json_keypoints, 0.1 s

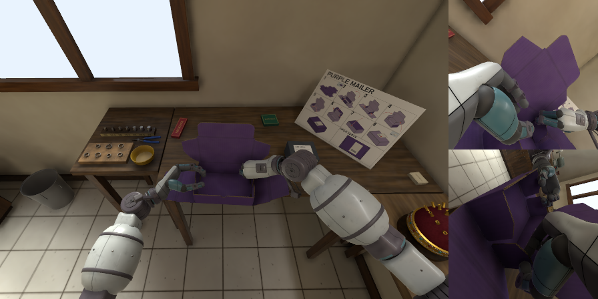R 612 -115 52, 62 2 -78, -3 100 0, 0, tips 24 45 133, 28 64 135, 9 56 79. L 546 91 86, -4 -100 -5, -99 5 -16, 27, tips 22 -34 153, 30 -82 154, 7 -81 154. Base. Head 0 49. Camera 128 -1 728, 66 0 -75, 0 -100 0
{"right": {"points": [537.6, -116.8, 146.4, 612.5, -124.8, 52.5, 611.9, -104.8, 52.4], "thumb": [24.0, 45.2, 132.6], "index": [28.0, 63.8, 135.0], "middle": [9.0, 56.0, 78.9]}, "left": {"points": [550.8, 210.7, 92.3, 522.7, 92.1, 82.0, 569.4, 89.8, 89.6], "thumb": [22.1, -33.9, 153.4], "index": [29.6, -82.1, 154.3], "middle": [6.6, -81.3, 154.4]}, "base": [0.0, 0.0, 0.000], "head": [-0.001, 0.849]}

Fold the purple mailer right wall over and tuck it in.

{"right": {"points": [539.1, -115.7, 139.8, 613.5, -123.8, 45.4, 612.9, -103.8, 45.3], "thumb": [26.0, 52.2, 129.6], "index": [29.0, 57.8, 131.0], "middle": [9.0, 56.1, 78.9]}, "left": {"points": [551.0, 210.3, 86.4, 521.2, 91.7, 76.8, 571.5, 89.3, 85.1], "thumb": [14.5, -30.4, 153.1], "index": [29.6, -82.0, 155.2], "middle": [6.2, -81.6, 154.6]}}
